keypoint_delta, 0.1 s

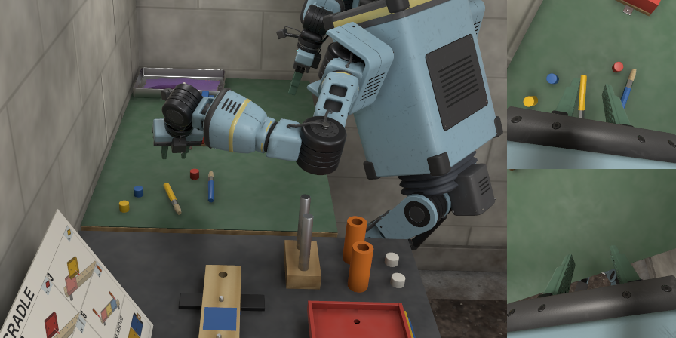R 142 757 1780, -25 97 4, 15 0 99, 54. L -168 780 1401, -16 85 50, 97 6 22, 36. Base. Camera 898, 2 50 86, 100 -3 0

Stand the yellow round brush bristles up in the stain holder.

R500500500 L503513474491492514495498501 B500500500
